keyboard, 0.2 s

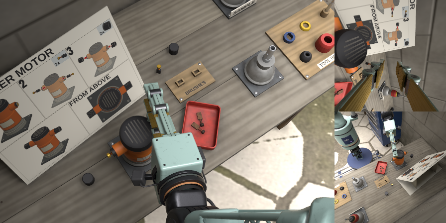R -1 825 337, -23 40 89, 1 -91 42, 36. Base. Camera 1059, 4 94 35, 100 -4 0

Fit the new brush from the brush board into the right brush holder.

> d13 f6 w25 i1 q9 l11
